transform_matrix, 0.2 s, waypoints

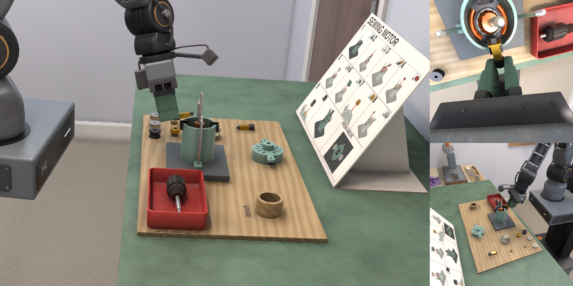R 386 89 916, 27 -20 -94, 13 -96 24, 12. Base. Camera 505 -1205 1409, -2 92 -39, 99 5 8
matrix: 0.954 0.128 0.271 0.386 0.187 -0.961 -0.204 0.089 0.234 0.245 -0.941 0.916; gripper: 0.012
base: 0.000 0.000 0.000

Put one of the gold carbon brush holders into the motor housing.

matrix: 0.954 0.129 0.271 0.386 0.187 -0.961 -0.203 0.089 0.234 0.245 -0.941 0.914; gripper: 0.000
